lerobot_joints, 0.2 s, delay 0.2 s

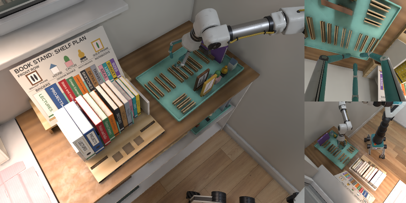R joints 81 98 -91 115 70 -64 -15, 466 -625 189, 33 -15 -93, 76 62 17, 35, tips 0 -24 199, 21 12 200, -21 12 199. Torso joints 403. Base. Camera 456 120 1007, 9 -51 -85, -99 -17 0
{"j1.pos": 80.9, "j2.pos": 97.8, "j3.pos": -91.5, "j4.pos": 114.8, "j5.pos": 70.2, "j6.pos": -63.9, "j7.pos": -15.1, "grip.pos": 20, "thumb_x.pos": 0.0, "thumb_y.pos": -23.5, "thumb_z.pos": 199.2, "index_x.pos": 20.7, "index_y.pos": 11.9, "index_z.pos": 199.5, "middle_x.pos": -20.7, "middle_y.pos": 12.0, "middle_z.pos": 199.4, "t1.pos": 402.8, "forward.pos": 0.0, "left.pos": 0.0, "turn_left.pos": 0.0}

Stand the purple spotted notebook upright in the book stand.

{"j1.pos": 80.5, "j2.pos": 98.3, "j3.pos": -91.2, "j4.pos": 97.8, "j5.pos": 81.9, "j6.pos": -63.7, "j7.pos": -40.1, "grip.pos": 20, "thumb_x.pos": 0.0, "thumb_y.pos": -23.7, "thumb_z.pos": 199.3, "index_x.pos": 21.1, "index_y.pos": 11.7, "index_z.pos": 199.7, "middle_x.pos": -21.0, "middle_y.pos": 12.3, "middle_z.pos": 199.4, "t1.pos": 403.7, "forward.pos": 0.0, "left.pos": -0.1, "turn_left.pos": 0.0}
